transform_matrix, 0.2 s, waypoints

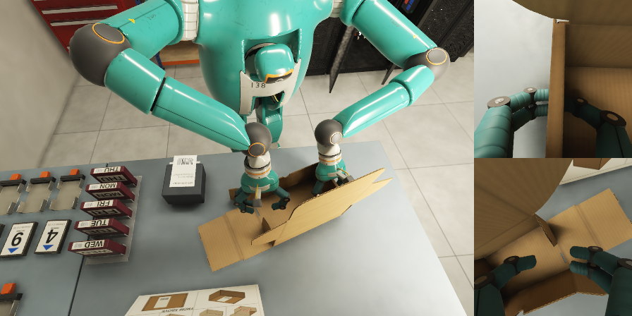R 499 -144 111, 32 4 -95, -31 -94 -14, 45, tips 0 -32 130, 12 31 131, -12 30 130. L 492 95 19, 45 10 -89, 13 -99 -5, 4, tips 0 14 129, 12 -8 131, -12 -7 130. Base. Camera 690 -252 717, -52 12 -85, 27 96 -3
right matrix: 0.898 -0.305 0.317 0.499 -0.333 -0.942 0.037 -0.144 0.287 -0.139 -0.948 0.111; gripper: 0.045; thumb: 0.000 -0.032 0.130; index: 0.012 0.031 0.131; middle: -0.012 0.030 0.130
left matrix: 0.886 0.129 0.446 0.492 0.091 -0.990 0.105 0.095 0.455 -0.052 -0.889 0.019; gripper: 0.004; thumb: 0.000 0.014 0.129; index: 0.012 -0.008 0.131; middle: -0.012 -0.007 0.130
base: 0.000 0.000 0.000

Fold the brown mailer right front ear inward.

right matrix: 0.615 -0.761 0.206 0.465 -0.773 -0.634 -0.033 -0.153 0.156 -0.138 -0.978 0.109; gripper: 0.046; thumb: 0.000 -0.031 0.129
left matrix: 0.879 0.134 0.457 0.492 0.088 -0.989 0.122 0.094 0.468 -0.067 -0.881 0.014; gripper: 0.000; thumb: 0.000 0.001 0.121; index: 0.012 0.003 0.124; middle: -0.012 0.003 0.124
base: 0.000 0.000 0.001
